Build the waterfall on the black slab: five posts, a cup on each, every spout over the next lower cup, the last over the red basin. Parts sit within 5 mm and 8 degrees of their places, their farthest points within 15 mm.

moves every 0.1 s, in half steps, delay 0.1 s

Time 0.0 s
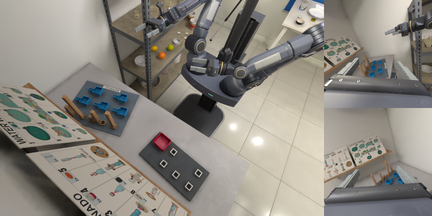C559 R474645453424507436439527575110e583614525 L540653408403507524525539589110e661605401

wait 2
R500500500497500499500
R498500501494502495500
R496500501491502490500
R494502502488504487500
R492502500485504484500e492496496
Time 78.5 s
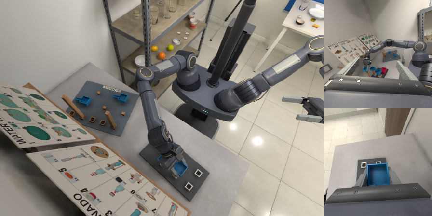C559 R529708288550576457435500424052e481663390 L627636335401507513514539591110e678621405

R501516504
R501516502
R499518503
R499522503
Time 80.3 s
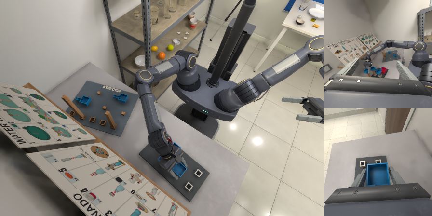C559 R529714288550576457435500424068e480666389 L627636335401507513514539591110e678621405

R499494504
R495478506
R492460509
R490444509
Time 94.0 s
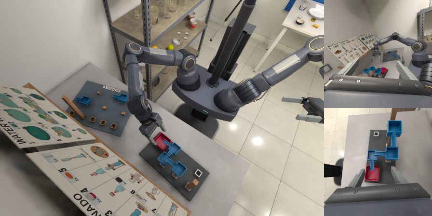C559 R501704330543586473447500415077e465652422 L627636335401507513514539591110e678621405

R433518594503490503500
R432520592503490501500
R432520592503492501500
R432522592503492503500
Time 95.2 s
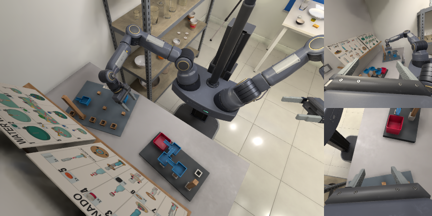C559 R458720387545587482463500407077e461659468 L627636336401507513514539591110e678621405

R438536584499492496500
R440540583498492494500
R445542578498494494500
R452544569498494494500
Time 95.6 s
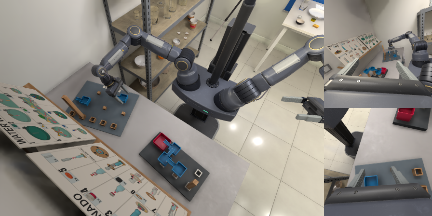C559 R446728404550585484469500405077e462665476 L627636336401507513514539591110e678621405

R467538550499496496500
R482528529499496496500
R493514513
hold
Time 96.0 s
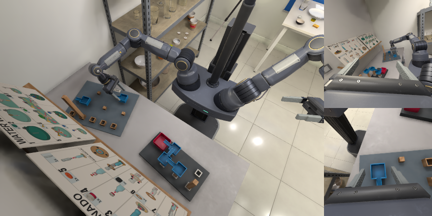C559 R439735414554583484472500404077e462672478 L627636336401507513514539591110e678621405

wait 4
R502500499
hold
R502498499
R502498499
hold
R502502499
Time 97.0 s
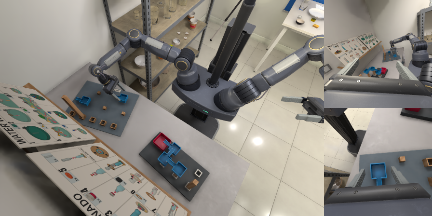C559 R439735413554583484472500404077e461672478 L627636336401507513514539591110e678621405

R506514498
R510530497
R512540498
R514546498
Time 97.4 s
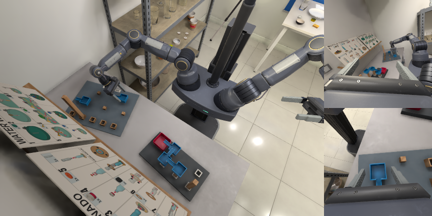C559 R440738413554583484472500404077e461674478 L627636336401507513514539591110e678621405

R512542498501502502500
R510532497
R506516498
hold
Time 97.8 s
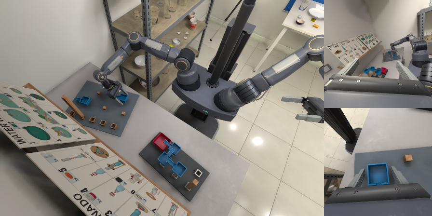C559 R442747413553583484471500404077e461678479 L627636336401507513514539591110e678621405

hold
R503500501500500500460
R503500501500500500460
R500498500500500500460
R500498500500500500460
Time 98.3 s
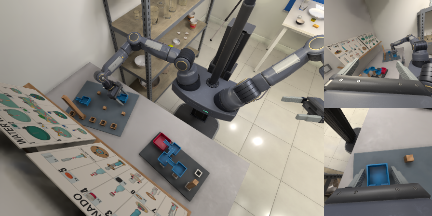C559 R443748412553583484471500404069e461678479 L627636336401507513514539591110e678621405

R502498499500500500460
R503498501500500500490
R501490502500500500490
R500474500500500500490
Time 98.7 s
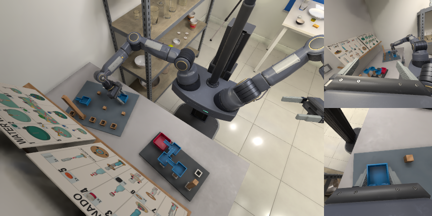C559 R443748412553583484471500404052e461678479 L627636336401507513514539591110e678621405

R505462494
R512458486
R524456470500502500500
R539450450500504500500
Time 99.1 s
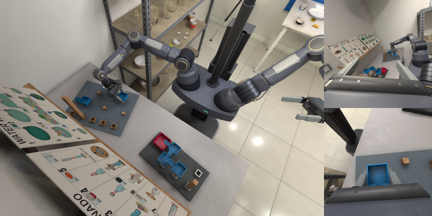C559 R444741411553583484471500404052e461674479 L627636336401507513514539591110e678621405

R550444432500506500500
R556446424500508500500
R561450420499508498500
R563452420499506498500
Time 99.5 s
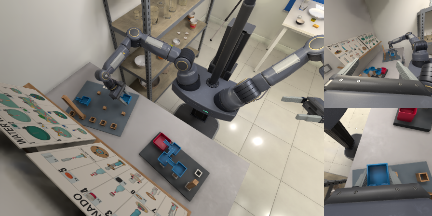C559 R453731398552584482467500406052e461668475 L627636336401507513514539591110e678621405

R561456420500506500500
R564458415498508501500
R563462418498508501500
R564462415499508498500
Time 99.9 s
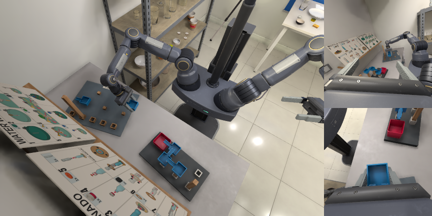C559 R466722381551584480462500407052e460663467 L627636336401507513514539591110e678621405

R562464416499508498500
R564466415500508500500
R566468415498508501500
R565468413498508501500
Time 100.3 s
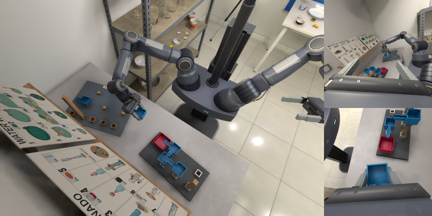C559 R479714363550583477457501410052e459659454 L627636336401507513514539591110e678621405

R564470415500510500500
R564470415500510500500
R565472413498508501500
R564474415498508501500
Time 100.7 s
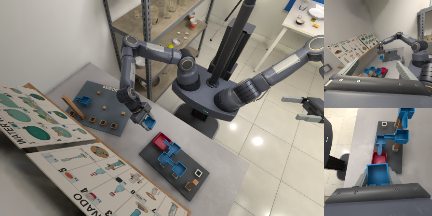C559 R493708344549583474451501413052e460656438 L627636335401507513514539591110e678621405

R564474415500508500500
R566476415500508500500
R566478415498508501500
R564478415498508501500
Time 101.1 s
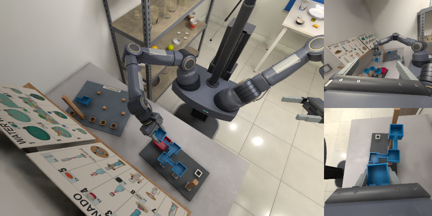C559 R507703326547583471447501415052e465654420 L627636335401507512514539591110e678621405

R566478415498508501500
R566480415498508501500
R564484415498508501500
R566484415500508500500
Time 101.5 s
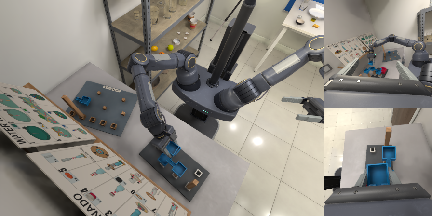C559 R521699307545583468442500419052e475653402 L627636335401507513514539591110e678621405

R565486413500508500500
R565488413498508501500
R563494418498506501500
R556498424498506501500
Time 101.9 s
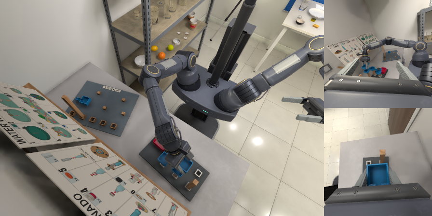C559 R535696288543584466438501422052e491655384 L627636335401507512514539591110e678621406

R546504438498506501500
R529508460
R514506479
hold
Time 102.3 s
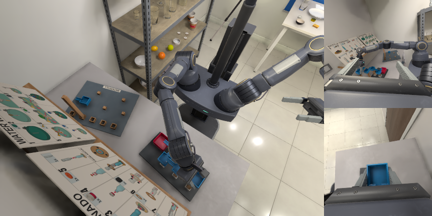C559 R545697275542584465435500424052e508659373 L627636335401507513514539591110e678621406

R501500502
hold
hold
hold
